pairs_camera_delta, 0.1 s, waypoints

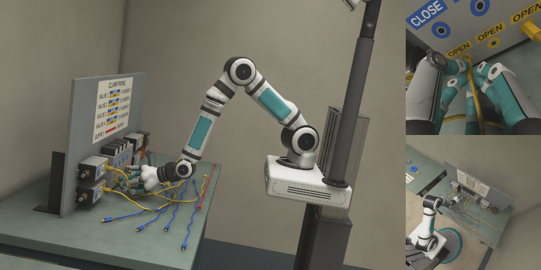R -302 188 1595, -95 26 19, 30 92 26, 6, tips 0 -22 143, 9 -3 145, 4 2 144, -5 3 144, -10 -5 146. Base. Camera 565, 15 -97 -19

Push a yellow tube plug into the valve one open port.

position x=-7 y=-3 z=+1 rotation rx=-0.1 ry=+0.1 rz=-0.1 grip=+26 thumb thumb_x=+0 thumb_y=+26 thumb_z=-17 index index_x=-39 index_y=+12 index_z=-39 middle middle_x=-24 middle_y=-31 middle_z=-39 ring ring_x=+25 ring_y=-30 ring_z=-39 little little_x=+40 little_y=+15 little_z=-41 | base forward=+0 left=+0 turn_left=+0.0
